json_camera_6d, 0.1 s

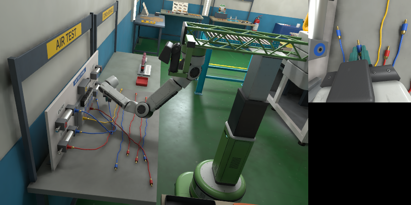R -350 -26 1803, -27 50 82, 94 -6 35, 14. Base. Camera 953, 12 -87 -49
{"arm": {"position": [-0.350, -0.026, 1.803], "rotation": [-0.220, -0.864, 0.452, 0.936, -0.057, 0.347], "gripper": 0.014}, "base": [0.000, 0.000, 0.000]}

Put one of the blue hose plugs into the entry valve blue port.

{"arm": {"position": [-0.351, -0.030, 1.770], "rotation": [-0.356, -0.848, 0.393, 0.868, -0.144, 0.476], "gripper": 0.000}, "base": [0.000, 0.000, 0.000]}
